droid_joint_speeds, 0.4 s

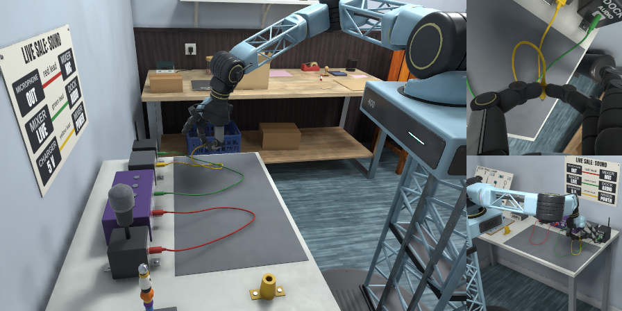R joints 84 84 71 119 73 -61 -83, 601 -295 92, 25 -7 -97, 54 -82 20, 4, tips 0 -16 159, 30 99 175, 0 11 161, -30 94 176. Torso joints 620. Base. Camera 544 669 572, -4 -88 -48, -100 2 3

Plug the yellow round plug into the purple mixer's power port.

[-0.07, -0.14, -0.08, 0.07, 0.01, 0.20, -1.19, 1.00, 0.000, 0.000, 0.000, 0.000, 0.000, 0.000, 0.000, 0.000, 0.000, 0.000, 0.000, 0.000, 0.002, 0.000, 0.000, 0.000]
